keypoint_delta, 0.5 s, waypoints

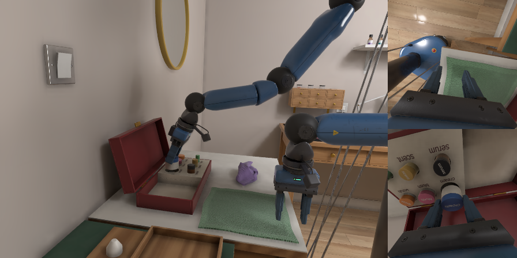R -72 308 901, -36 93 8, -21 0 -98, 49. L 253 342 577, 0 100 0, -97 0 23, 49. Base. Camera 404, 1 21 98, 100 -3 0

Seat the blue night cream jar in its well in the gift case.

R500514503499500497501500505 L500500500 B500500500
